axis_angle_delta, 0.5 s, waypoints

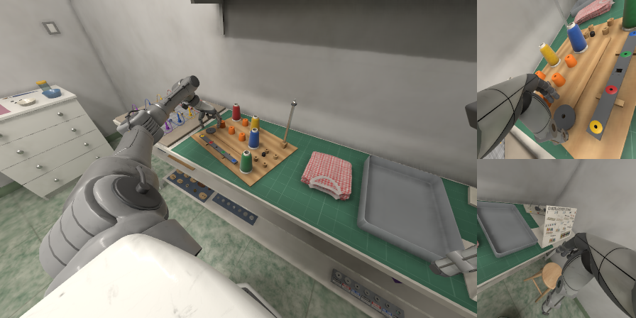R 349 -161 323, 0 0 -100, 54 -84 0, 104, tips 9 -10 133, 25 112 135, 7 113 135, -11 113 131. L 629 666 50, 0 0 -100, -77 64 0, 69, tips 12 -8 134, 25 -94 136, 7 -94 135, -11 -43 71. Base. Camera 119 53 551, 56 45 -70, 62 -78 0

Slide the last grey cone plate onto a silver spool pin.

right position: 0.0 0.0 0.0; rotation: 0.04 0.06 1.00 0.5; thumb: 0.0 0.0 0.0; index: 0.0 0.0 0.0; middle: 0.0 0.0 0.0; ring: 0.0 0.0 0.0
left position: 0.1 0.2 -2.4; rotation: -0.16 0.39 0.91 0.4; gripper: 5.9; thumb: 0.1 -0.5 0.0; index: 0.0 0.5 0.0; middle: 0.0 0.7 0.0; ring: 0.0 0.0 0.0
base: 0.0 0.0 0.0
